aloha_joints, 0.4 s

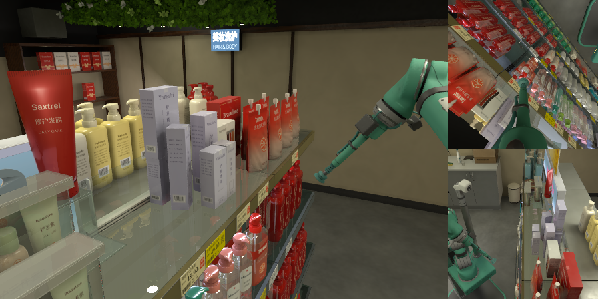R joints 19 -4 -12 79 -7 116 31, 478 27 1345, 46 39 -80, -85 -7 -52, 40. Torso joints 431. Camera -137 479 1652, 91 -29 -30, -31 -95 -1
[0.325, -0.073, -0.206, 1.383, -0.130, 2.029, 0.543, 1.00, 0.431]

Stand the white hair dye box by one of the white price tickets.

[0.279, 0.000, -0.204, 1.298, 0.063, 1.888, 0.227, 1.00, 0.431]
